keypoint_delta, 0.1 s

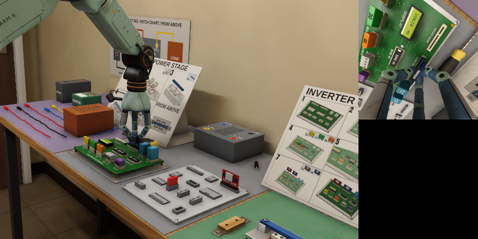R -122 391 1135, -2 100 -2, 76 3 65, 1, tips 0 -11 145, 4 5 145, -5 5 144. Base. Camera 451, 1 28 96, 100 -5 0

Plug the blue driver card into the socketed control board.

R500506501478499479522501517t500519489i478486482m521486483 B500500500
